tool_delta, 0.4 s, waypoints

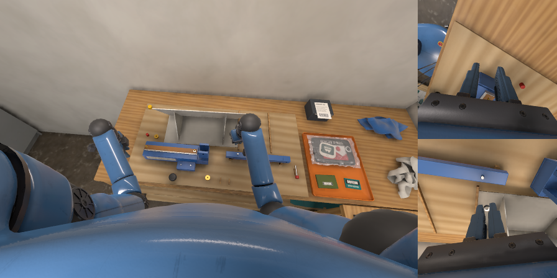R 139 755 382, -3 98 18, -97 1 -24, 11. L -403 788 338, 0 100 0, -26 0 97, 31. Base. Camera 1711, 0 89 46, 100 0 0

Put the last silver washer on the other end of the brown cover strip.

R463663490496512462489 L500500500 B500500500
